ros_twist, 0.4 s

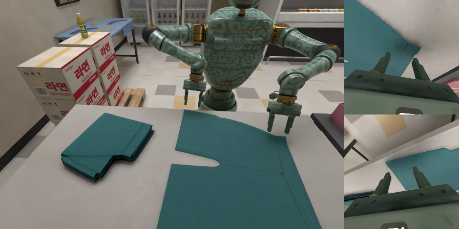R 497 -255 859, 41 -8 -91, 20 98 1, 60. L 667 112 860, 40 -4 -91, 11 99 0, 59. Base. Camera 1211 -300 1387, -76 -7 -65, -8 100 -2

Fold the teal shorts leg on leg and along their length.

right_twist: {linear: {x: 0.005, y: 0.001, z: -0.008}, angular: {x: 0.02, y: -0.02, z: -0.01}}
right_gripper: {position: 0.060}
left_twist: {linear: {x: 0.016, y: 0.001, z: -0.014}, angular: {x: 0.00, y: -0.03, z: 0.00}}
left_gripper: {position: 0.059}
cmd_vel: {linear: {x: 0.000, y: 0.000}, angular: {z: 0.000}}
